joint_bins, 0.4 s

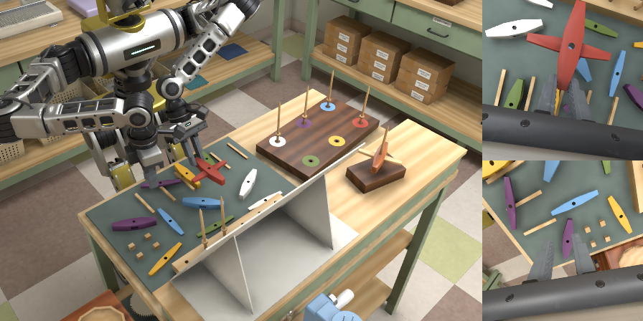R joints 99 46 -92 104 -83 93 -22, 439 -188 157, 0 0 -100, 99 -17 0, 27. L joints 122 -1 -119 105 -90 62 109, 418 -37 124, 43 4 -90, 9 -100 0, 16. Torso joints 378. Base. Camera 1229 -530 964, -58 46 -67, 62 78 0

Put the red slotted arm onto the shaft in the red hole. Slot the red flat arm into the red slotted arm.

128 128 128 128 128 128 128 61 139 157 115 142 133 133 141 0 128 128 128 128
